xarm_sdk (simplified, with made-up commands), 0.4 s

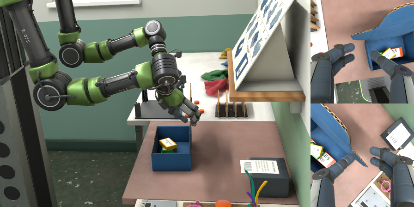R 554 -126 210, 50 24 -83, 73 -64 25, 29, tips 0 -23 145, 12 23 147, -12 23 147. L 503 139 222, 45 -12 -89, -27 -96 -1, 29, tips 0 24 145, 12 -23 147, -12 -22 146. Base. Camera 600 -1322 776, -12 91 -39, 99 10 -7
right.set_servo_cartesian([554.4, -125.5, 210.5, 163.3, -29.7, 57.0])
right.set_gripper_position(196)
right.move_thumb(0.0, -23.4, 145.1)
right.move_index(11.5, 22.8, 146.5)
right.move_middle(-11.5, 22.7, 146.5)
left.set_servo_cartesian([502.6, 138.7, 221.9, -179.5, -27.7, -15.9])
left.set_gripper_position(196)
left.move_thumb(0.0, 23.6, 145.2)
left.move_index(11.5, -22.8, 146.6)
left.move_middle(-11.5, -22.3, 146.5)
base.move(0.0, 0.0, 0.0)

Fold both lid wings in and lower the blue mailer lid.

right.set_servo_cartesian([554.7, -125.5, 209.7, 163.4, -29.7, 56.9])
right.set_gripper_position(199)
right.move_thumb(0.0, -23.8, 145.2)
right.move_index(11.5, 22.6, 146.1)
right.move_middle(-11.5, 22.5, 146.1)
left.set_servo_cartesian([536.5, 131.5, 214.4, -171.0, -30.0, -38.0])
left.set_gripper_position(198)
left.move_thumb(0.0, 23.9, 145.3)
left.move_index(11.5, -23.2, 146.7)
left.move_middle(-11.5, -22.7, 146.6)
